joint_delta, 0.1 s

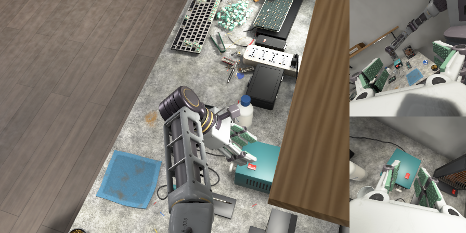R joints 65 65 -76 90 -142 92 106, 613 -580 161, 14 -66 -73, -98 -20 -1, 47. L joints 24 30 -10 113 -60 83 -64, 458 81 397, -22 -97 -7, -95 23 -20, 112. Torso joints 351. Camera 105 -651 1032, 52 26 -81, 34 -94 -9

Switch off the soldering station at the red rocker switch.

R494502499492499488498460
